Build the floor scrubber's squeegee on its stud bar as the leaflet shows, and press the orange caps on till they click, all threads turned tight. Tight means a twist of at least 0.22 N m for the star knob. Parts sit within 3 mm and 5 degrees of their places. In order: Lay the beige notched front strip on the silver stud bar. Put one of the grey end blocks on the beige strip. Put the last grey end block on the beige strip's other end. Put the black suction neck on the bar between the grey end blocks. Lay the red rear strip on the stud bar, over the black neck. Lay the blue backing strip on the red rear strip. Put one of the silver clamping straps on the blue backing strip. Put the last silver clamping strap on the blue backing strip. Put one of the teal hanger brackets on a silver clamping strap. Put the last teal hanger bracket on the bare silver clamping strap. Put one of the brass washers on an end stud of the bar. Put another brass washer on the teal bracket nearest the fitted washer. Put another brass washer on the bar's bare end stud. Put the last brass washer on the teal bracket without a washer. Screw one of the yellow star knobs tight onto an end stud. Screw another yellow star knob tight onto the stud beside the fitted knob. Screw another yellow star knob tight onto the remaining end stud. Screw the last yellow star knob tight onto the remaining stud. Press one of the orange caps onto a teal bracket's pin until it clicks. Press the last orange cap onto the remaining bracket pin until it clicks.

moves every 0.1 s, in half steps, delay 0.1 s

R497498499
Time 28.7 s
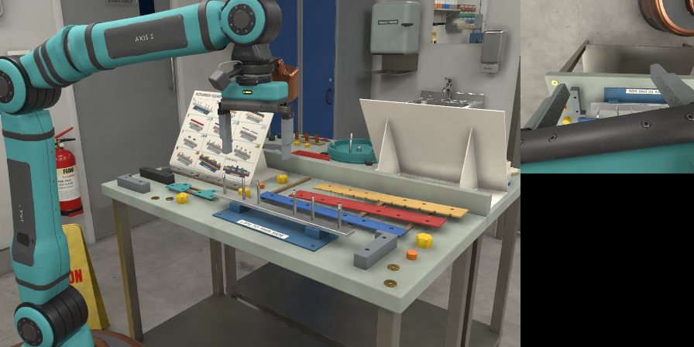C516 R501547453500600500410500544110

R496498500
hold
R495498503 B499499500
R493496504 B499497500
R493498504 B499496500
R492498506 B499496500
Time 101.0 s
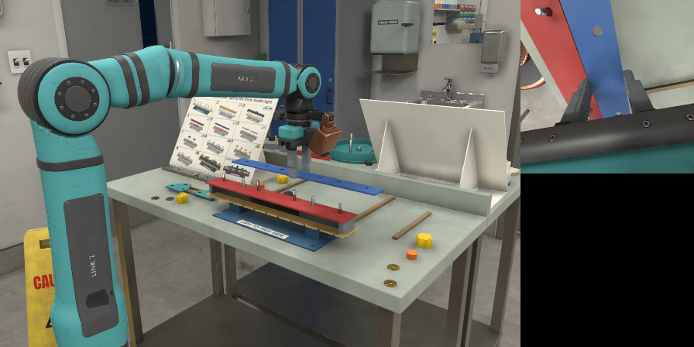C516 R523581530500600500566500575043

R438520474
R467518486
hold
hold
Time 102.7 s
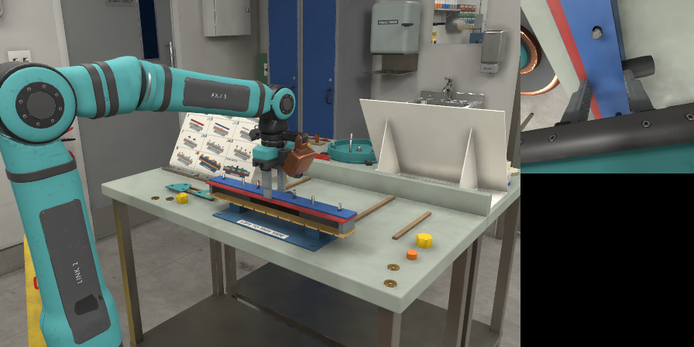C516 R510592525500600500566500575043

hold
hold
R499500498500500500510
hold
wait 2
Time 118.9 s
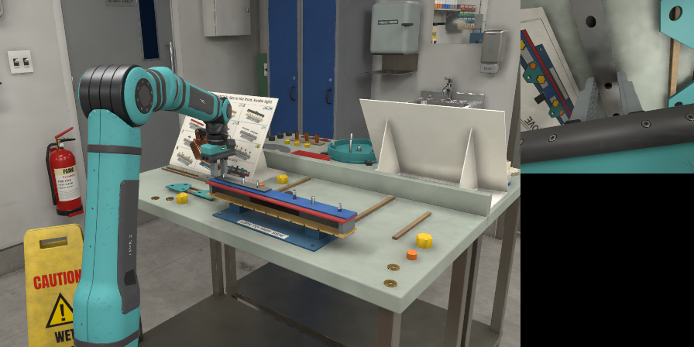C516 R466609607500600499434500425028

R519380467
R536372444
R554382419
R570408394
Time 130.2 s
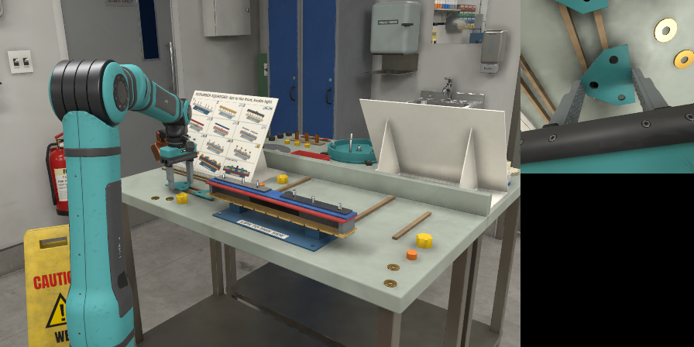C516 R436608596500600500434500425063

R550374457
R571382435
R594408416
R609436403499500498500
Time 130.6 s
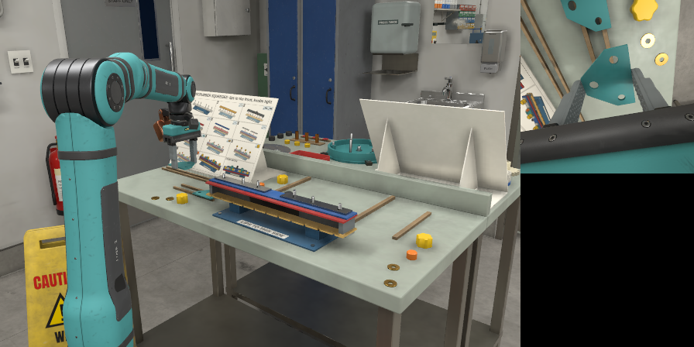C516 R442588591499600500434500425063

R618464395
R621482392
R621494389
R623498388
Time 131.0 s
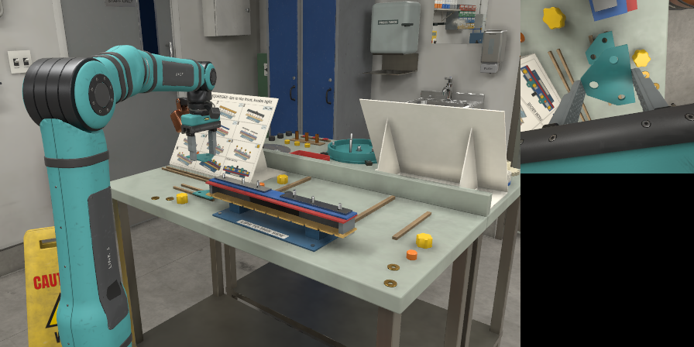C516 R458580577499600500434500425063

R623500388
R621500390
R615506395
R606510405
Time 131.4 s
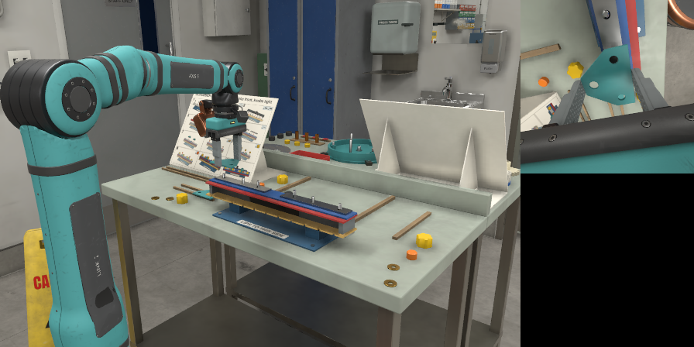C516 R480580557499600500434500424063

R582516426
R556520449
R530516471
R512510487
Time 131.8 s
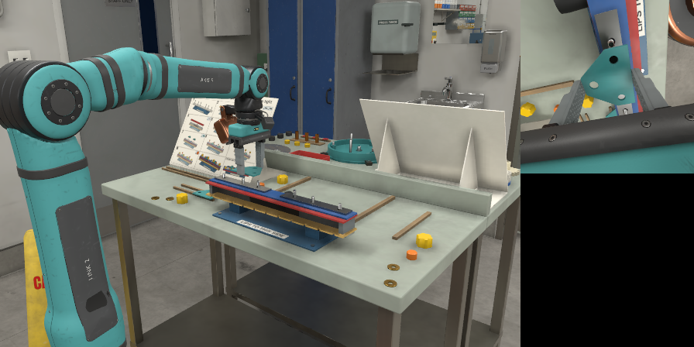C516 R494582545499600500434500425063

hold
hold
hold
R499498498
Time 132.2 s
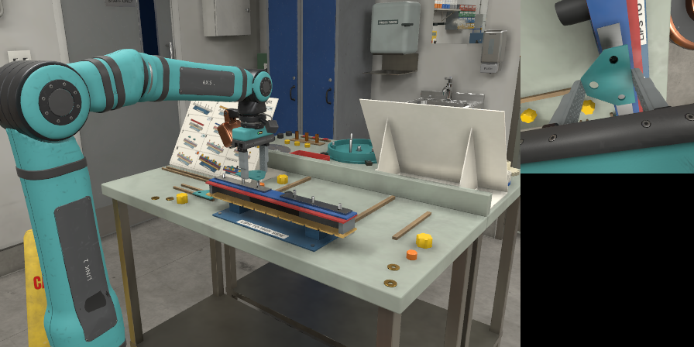C516 R497584543500600500434500425063

hold
hold
R497498500
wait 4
R497504497
R497510497
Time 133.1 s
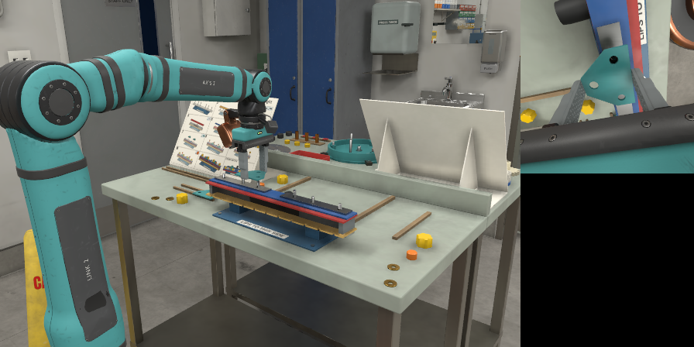C516 R497584543500600500434500425063

R497518497
R499520498
R499524498
R499524498
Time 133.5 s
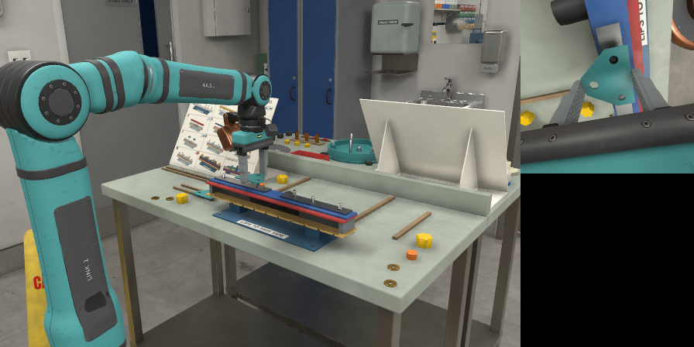C516 R496587543500600500434500425063

R499516498
hold
hold
R499498498
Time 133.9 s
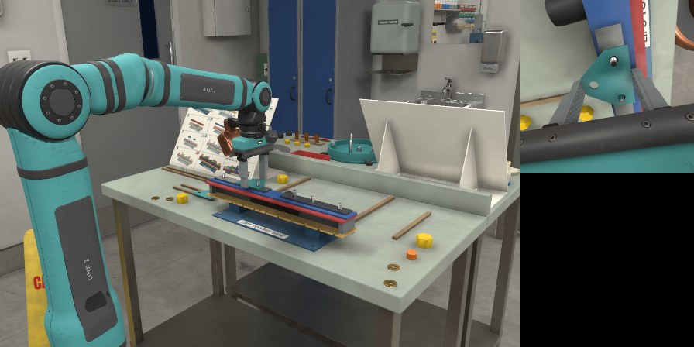C516 R496590543500600500434500425063

hold
hold
R499500498502500499510
hold
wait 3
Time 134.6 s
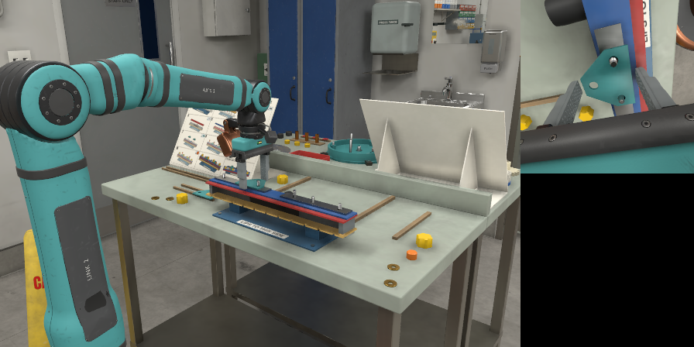C516 R496590543501600500434501425073

hold
R497476500
R491456508500500500507
R465446533
R436452561
R409468590
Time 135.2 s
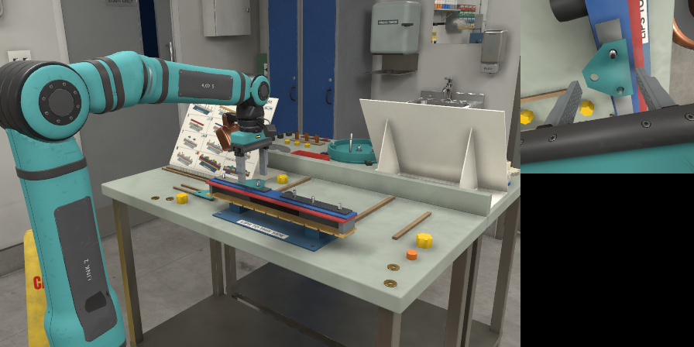C516 R495585544501600500434501425073

R394482603
R387496611
R385510611
R391538606
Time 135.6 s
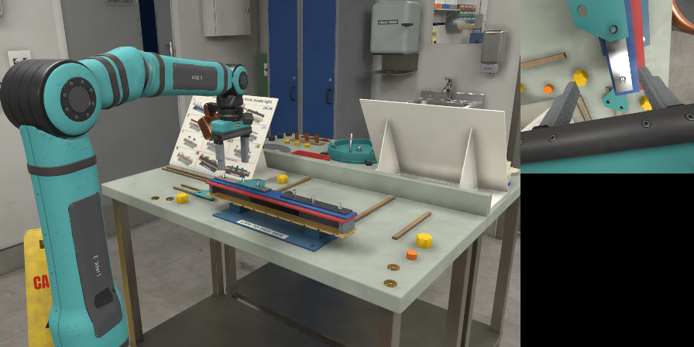C516 R480582560501600500434501425080

R401566594
R426596570
R452610545
R476600521
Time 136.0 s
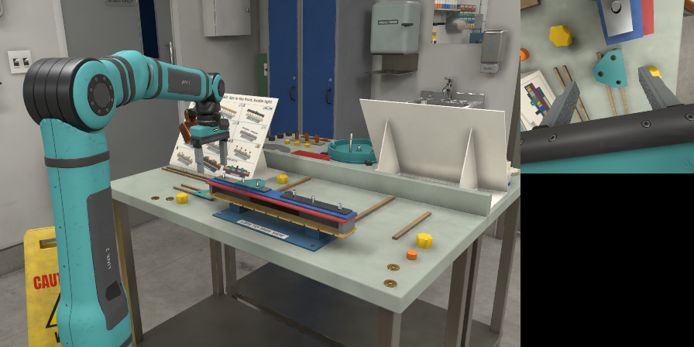C516 R463590576501600500434501425080

R490576506
R497542500
R499520498501500502500
hold
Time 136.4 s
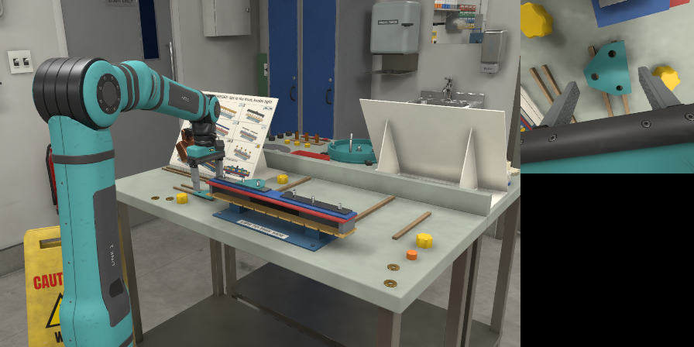C516 R460605579501600500434500425080

hold
hold
hold
R502510499
R502522499
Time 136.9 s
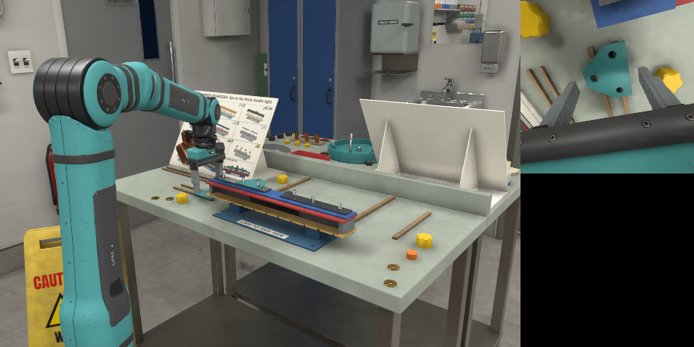C516 R460605579500600500434500425080

R502526499
R499520498
hold
R499502498
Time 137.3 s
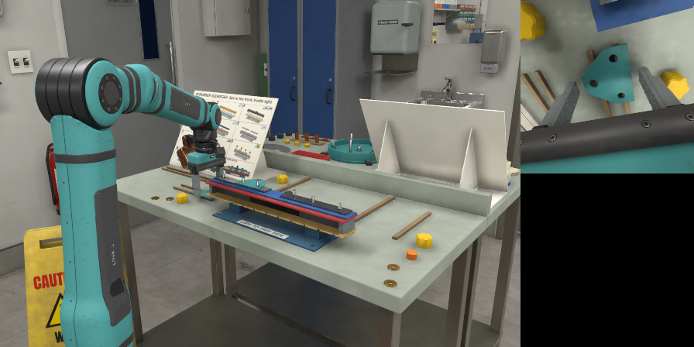C516 R460609579500600500434500425080

hold
R500498497500500500460
R500498497500500500460
R500498497500500500460
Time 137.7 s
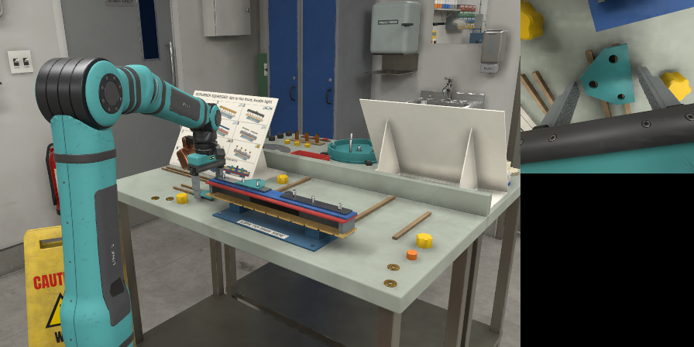C516 R460610579500600500434500425080

R500498497500500500490
R500498497500500500490
R500498497500500500490
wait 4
R499478498
R499454498
R502418499
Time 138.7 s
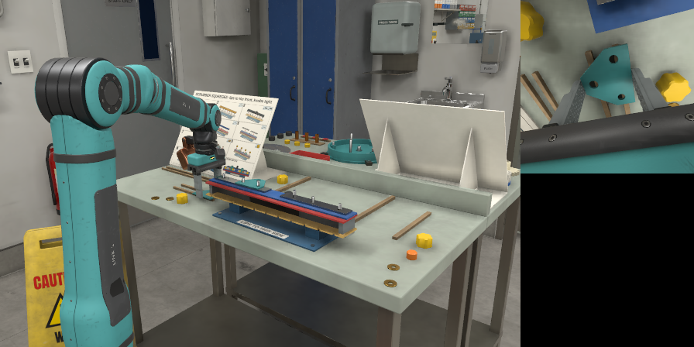C516 R460610579500600500434500425063

R506390495
R521376479
R541376459
R569400433
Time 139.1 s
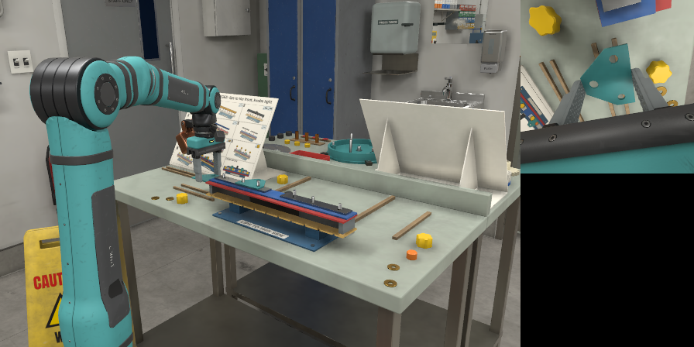C516 R461595578500600500434500424063

R590428414
R603460402
R608480396
R611492393
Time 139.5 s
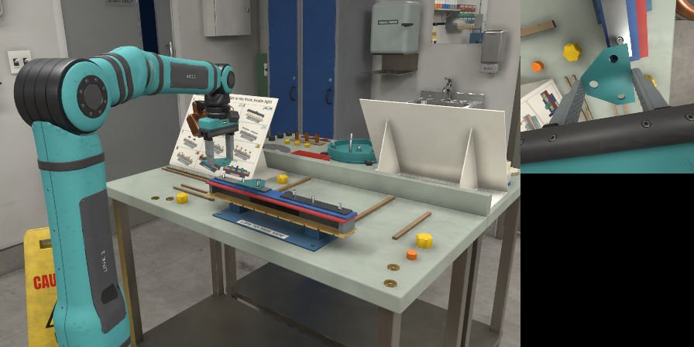C516 R474581567500600501434500425063

R613496392
R613498392
R613498392
R613500392
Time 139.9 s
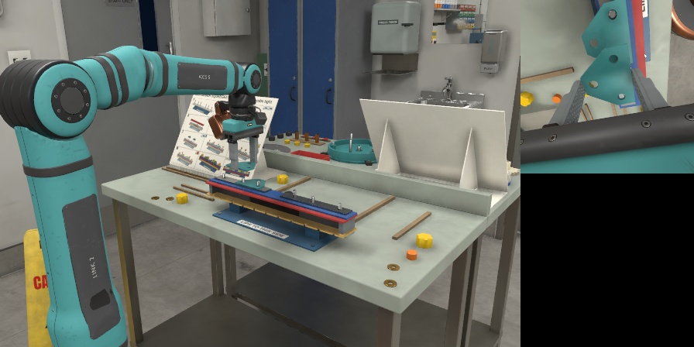C516 R492580550499600501434500425063

R613500392
R613502392
R611502393
R604506400
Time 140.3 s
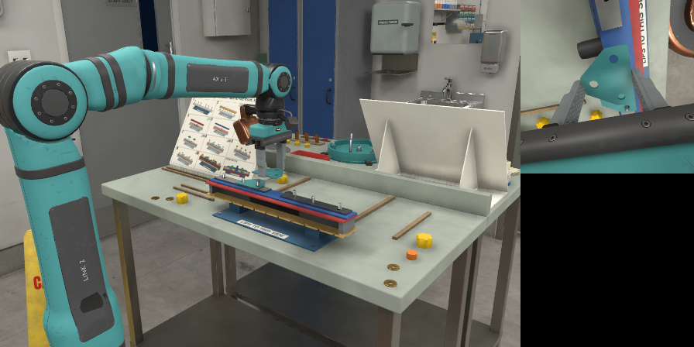C516 R510580532499600501434500425063

R593510409
R570516431
R547520454
R524516476
